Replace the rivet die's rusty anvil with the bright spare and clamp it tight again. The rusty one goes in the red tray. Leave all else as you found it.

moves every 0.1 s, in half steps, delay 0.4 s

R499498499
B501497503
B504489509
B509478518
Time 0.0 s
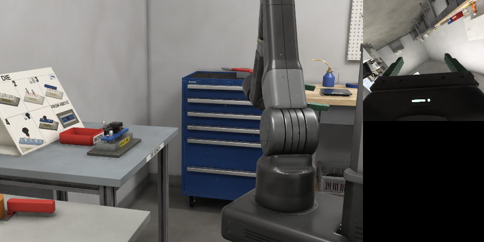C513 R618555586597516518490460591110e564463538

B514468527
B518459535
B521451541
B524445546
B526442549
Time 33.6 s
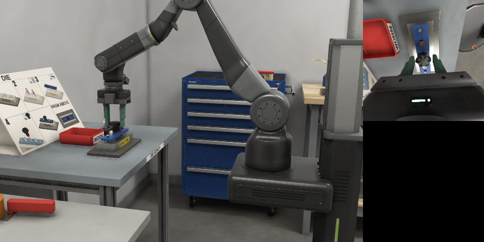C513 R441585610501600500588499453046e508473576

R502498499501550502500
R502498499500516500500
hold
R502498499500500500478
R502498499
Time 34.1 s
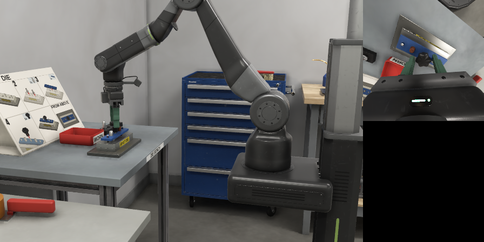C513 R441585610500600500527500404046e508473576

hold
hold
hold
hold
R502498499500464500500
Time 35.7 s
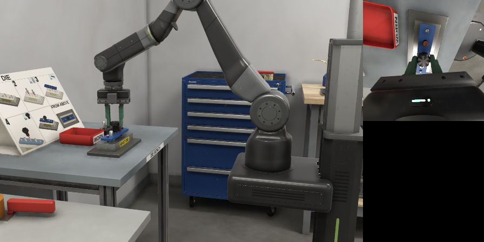C513 R441585611500600500598499518033e508473576

R502496499500390500500
R502496499500390500500
R502496499500390500500
R502496499500390500500
R502496499500390500500
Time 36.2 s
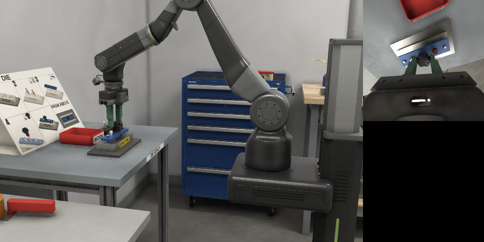C513 R441585611500600500533500594033e509473576

R502496499500390500500
R502494499500390500500
R502494499500390500500
R502494499500390500500
R502494499500390500500
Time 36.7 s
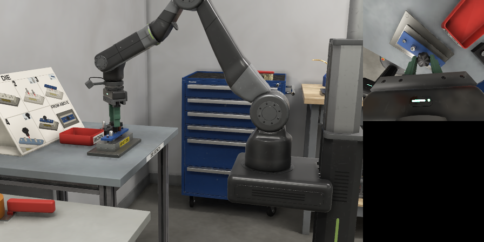C513 R441585611500600500435500576033e509472576

R502494499500390500500
R502496499500390500500
R502500499500400500500
R502500499500416500500
R502498499500450500500
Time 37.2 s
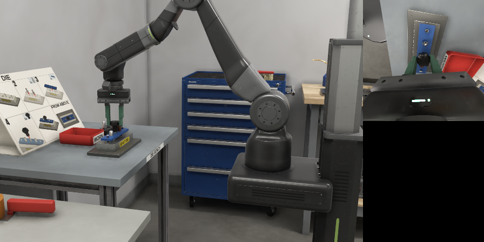C513 R441584611500600500400500493033e509472576

R502498499500482500500
hold
hold
R502482499
R502466495500502500500
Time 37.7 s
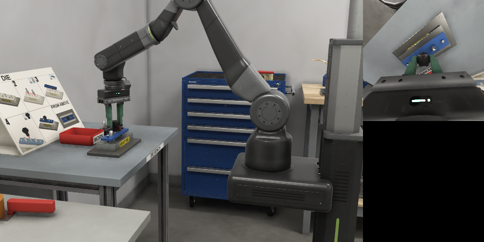C513 R441584611500600500429500429033e509472576

R497460469500508500500
R490466442500516500500
R485478416500522500500
R483492400500526500500
R481498394500528500500
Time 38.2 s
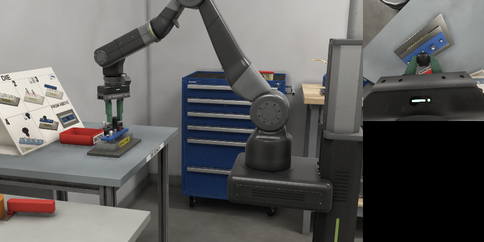C513 R441579608500600500428500431033e511470574

R482504396500528500500
R484526408498530501500
R488552424499532503500
R492572454498528501500
R500580481500522500500
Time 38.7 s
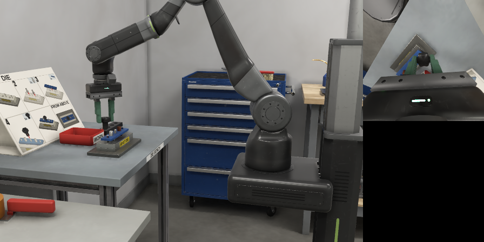C513 R435577582500600500413501450033e512469563

R502564499500516500500
R503540501501510502500
R503516501
hold
R503498501
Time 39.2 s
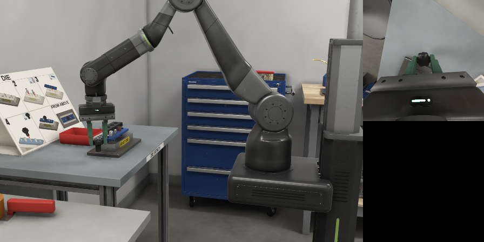C513 R433595571500600500404500472033e503476557

hold
R503500501
R502506499
R502514499
R502516499
R502512499
hold
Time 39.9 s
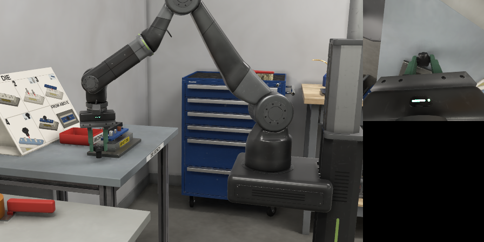C513 R433597571500600500403500474033e501477557

R503500501
hold
hold
R502498499500500500521
hold
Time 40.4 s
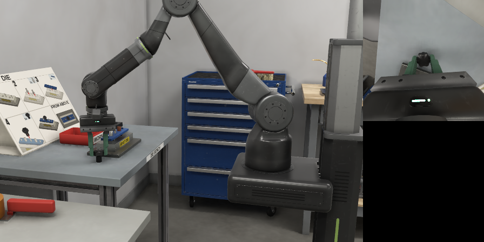C513 R433601571500600500403500474033e500478557

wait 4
R501500502
hold
hold
hold
R503482501
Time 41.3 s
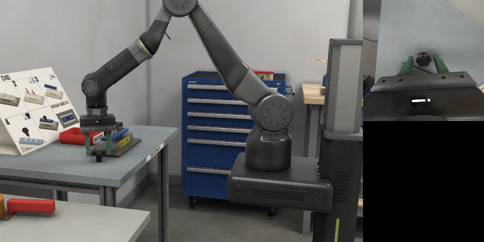C513 R433600571500600500403500474054e500478557

R503464501500502500500
R503442501500508500500
R503426508500514500500
R508426533500524500500
R516442562498530501500
R518468585498532501500
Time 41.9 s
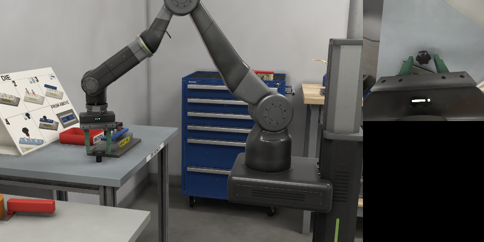C513 R433596571500600500403500475054e503475557

R519488595500532500500
R520498599500530500500
R522500598500530500500
R521504590500528500500
R517510577502522499500
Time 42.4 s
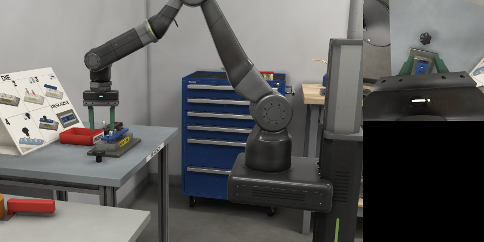C513 R436581586499600500400499500054e510470566

R510518547502514499500
R505522520
R503514503500502500500
R503504501
hold
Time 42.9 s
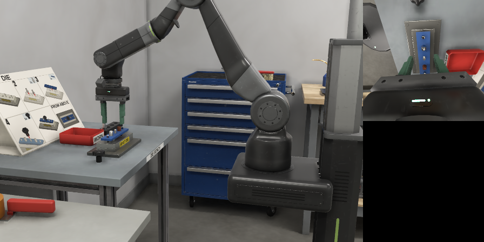C513 R441583609499600500403500524054e509472576

hold
R501514497
R501530497
R502536499
R502532499
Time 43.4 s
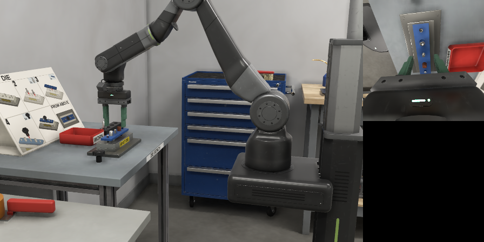C513 R441586611500600499403500526054e508473577

R502518499
hold
hold
R502498499500500500475
hold
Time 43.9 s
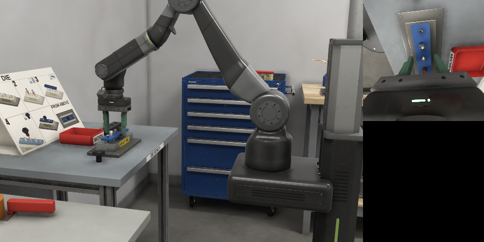C513 R441594611500600500403500526054e505476577

hold
hold
hold
hold
hold
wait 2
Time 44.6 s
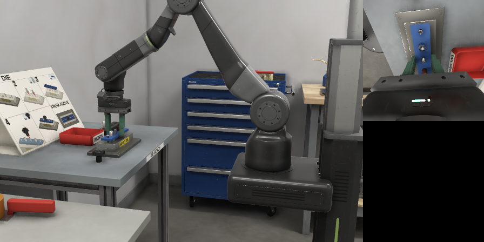C513 R441594611500600499403500526040e505476577

hold
R502486499
R502474499
R502462499
R499456498
R488454491
R472454480
R445470464
R425488450
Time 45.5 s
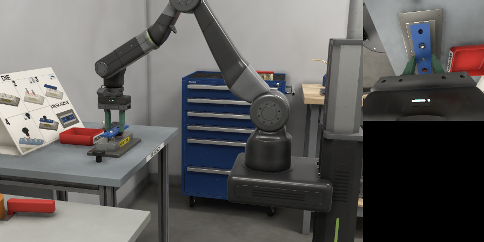C513 R441588610500600500403500526040e508473576

R416498443
R416498443
R417498445
R419504446
R433530454
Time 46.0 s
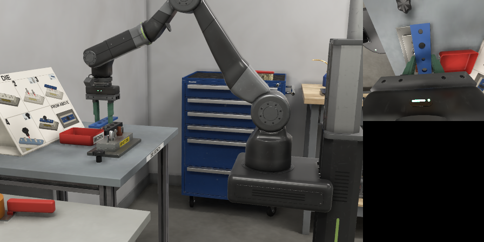C513 R427581602500600500403500526040e501478572

R450560467
R472576482
R494574496
R504556501
R503534503
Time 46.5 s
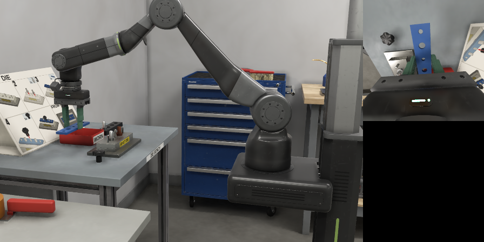C513 R407584589500600500403500526040e489488566

R503516501
hold
hold
hold
hold
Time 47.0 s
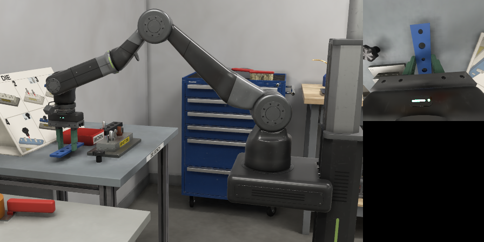C513 R403602587500600500403500526040e482498566

R503504501
R502512499
R502514499
R502510499
hold
hold
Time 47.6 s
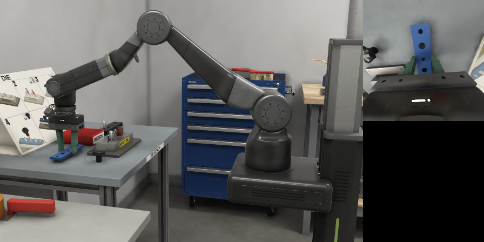C513 R404604587500600500403500526040e481499566

R503500501500500500514
R503500501500500500512
hold
hold
hold
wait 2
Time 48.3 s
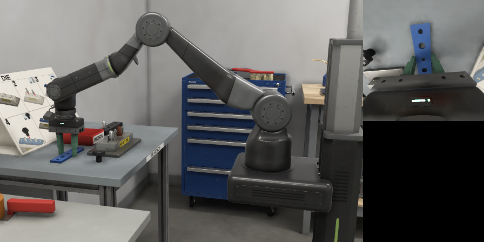C513 R404606587500600500403500526041e481499566

hold
R502482499
R502466499501504502500
R500458500501516504500
R501458502502528506500
R499458503503534509500
R501458502501536510500
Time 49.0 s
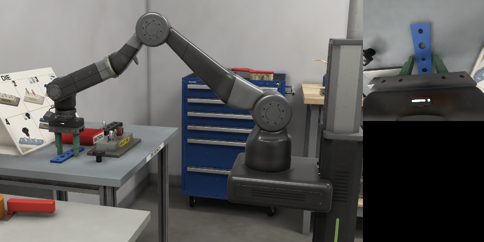C513 R404604587500600500404500526052e482498566

R503458501501536510500
R504460505501536510500
R509462507499536509500
R513464512499536509471
R519470517500536511500
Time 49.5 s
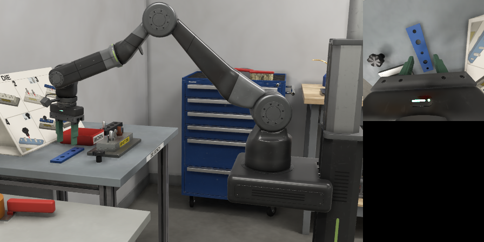C513 R403593587493600503415493552052e488490565

R524474519498536511500
R532480525498536511500
R539486533498536511500
R545492537498536511500
R551494541495536510500
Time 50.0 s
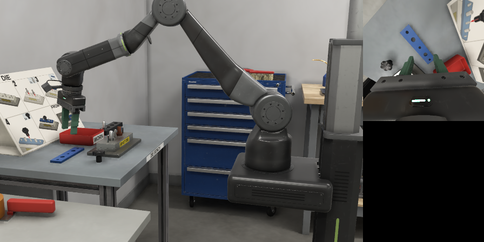C513 R406584589486599506436486576052e494484565

R553496543495536510500
R553496543496536512500
R553496543494534513500
R553496543494534513500
R553496543494534513500
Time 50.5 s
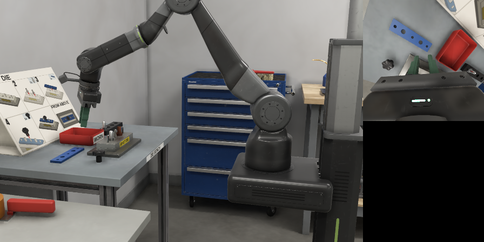C513 R418581600477597509471484594023e506473569

R553496541492534513500
R553496541492534513500
R550498539492534513500
R540506530491532512500
R529512522491530512500
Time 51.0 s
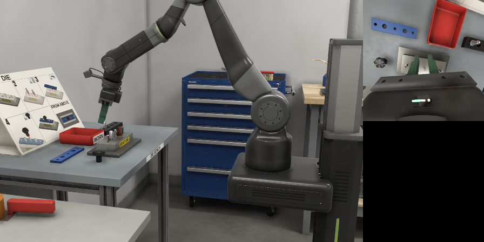C513 R432581611469594513505488599023e517467573

R515516512494522508500
R506512504498512505500
R502506499499506503500
hold
hold
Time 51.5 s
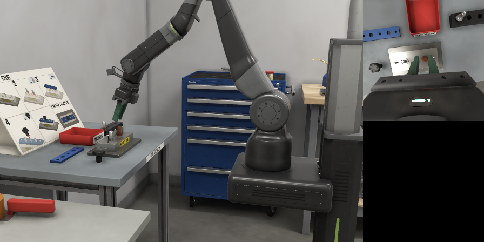C513 R442582619463592515533498594023e521465575

hold
hold
R502508499
R502518499
R501528497
R501532497
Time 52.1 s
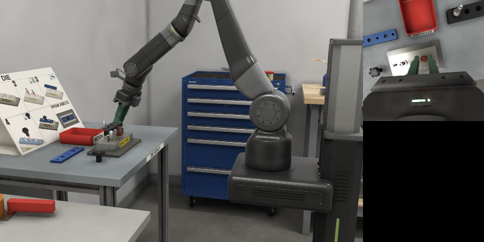C513 R442584620461591516539500592023e521465576

R502528499
R502518499
R502508499
hold
hold
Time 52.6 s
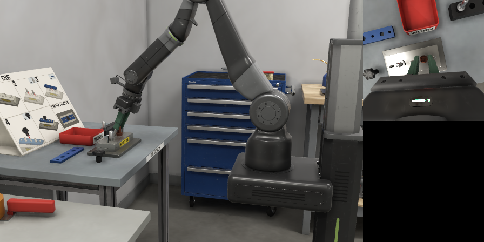C513 R442591620462591516539500592023e516468577

R502498499500500500484
hold
hold
hold
hold
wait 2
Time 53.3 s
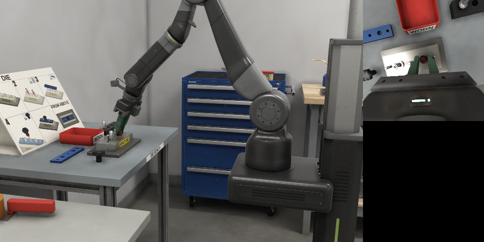C513 R442592620462591516539500592022e515468577

hold
R502486499
R502472499
R502458499
R498448501
R481442507
R459444515
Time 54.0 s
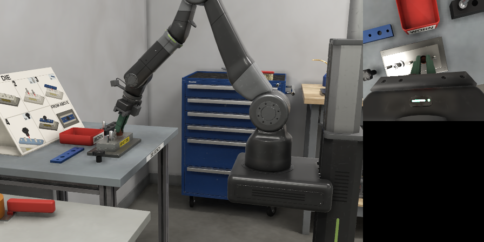C513 R442591620462591516539500592013e517467577

R434470523501502502500
R415498530
R408510535501502504500
R410510534
R418512531501502504500
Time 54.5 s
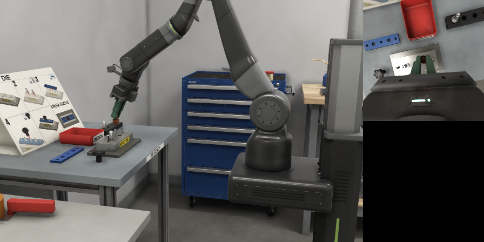C513 R436577622461591516539500592013e519466577

R428516525
R455520516
R481518507
R497510503
R500502500501500502500
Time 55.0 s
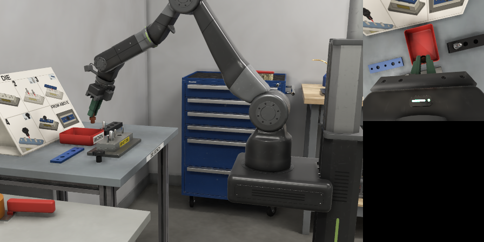C513 R412581631460590518541500591013e502479582

hold
hold
hold
hold
hold
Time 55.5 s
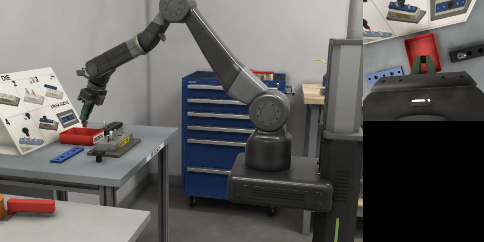C513 R407584633459590518541500591013e499482583

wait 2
R502512499
R502530499
R502548499
R501554497
R501544497
R504526499
R504510499
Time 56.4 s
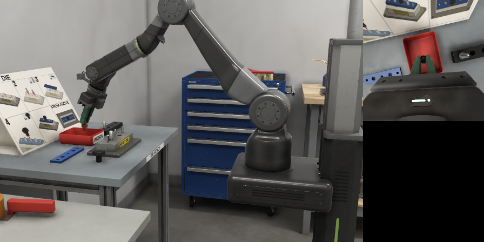C513 R407589633459590518541500591013e498483584

hold
hold
hold
R502498499500500500515
hold
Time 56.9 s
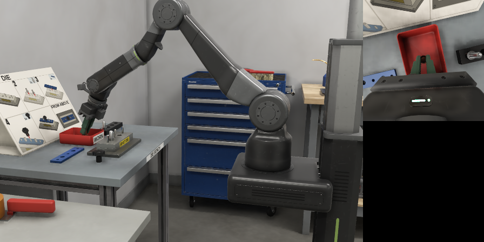C513 R407598633459590518541500591013e494487585

hold
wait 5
R500482500
R500464500
R503438503
R509424514500502500500
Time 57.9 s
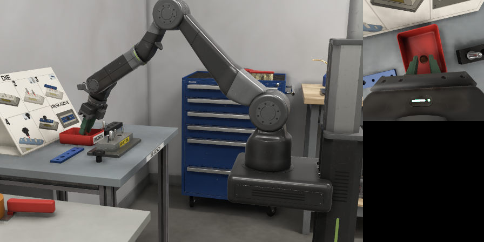C513 R407598633459590518541500591028e494487585

R522436543500508500500
R533460575499514498500
R539480592499516498500
R542494595500516500500
R538512584500516500500
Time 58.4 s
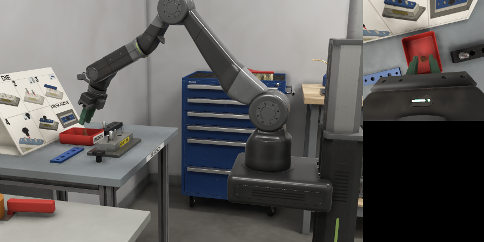C513 R408584635459589519542500591028e500481585

R533526569500514500500
R519530542
R508528516
R503514501
hold
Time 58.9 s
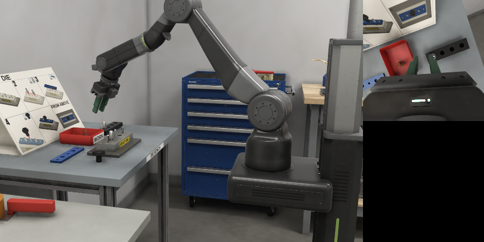C513 R418583659463590523555500584028e502483596

hold
hold
hold
hold
R502510499500502500500
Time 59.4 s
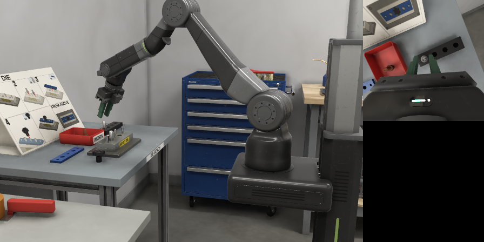C513 R420587663464590524556500583028e501485598

R500522500
R499532498
R501534497
R502530499
R502522499
R502510499
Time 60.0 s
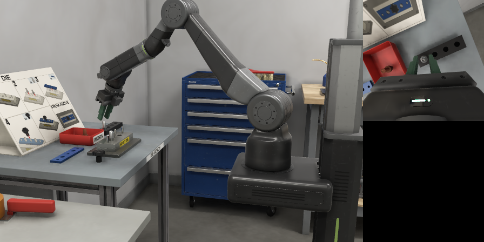C513 R420592663464590525557500582028e500487598

hold
R501498497
R501498497500500500479
hold
hold
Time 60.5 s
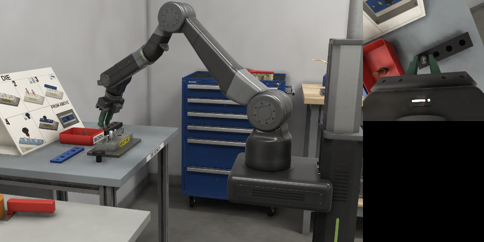C513 R420597663464590525557500582028e498490599

hold
hold
hold
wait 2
R502486499
R502472499
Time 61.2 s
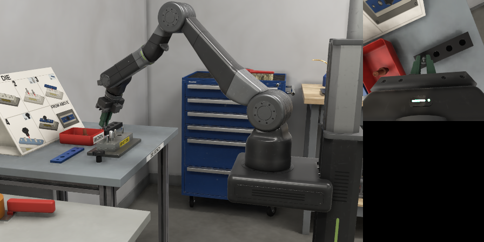C513 R420597663464590524557500582013e498490599

R501456497500498500500
R502446495
R508430487500494500500
R515420471500492500500
R529436445499490498500
R540464422499490498500
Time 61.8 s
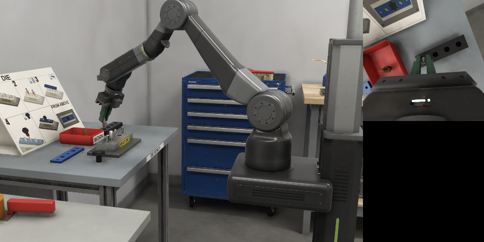C513 R420589663464590524556500583013e501486598

R547484411500490500500
R548494409500490500500
R548498409500490500500
R548500409500490500500
R548504413500490500500
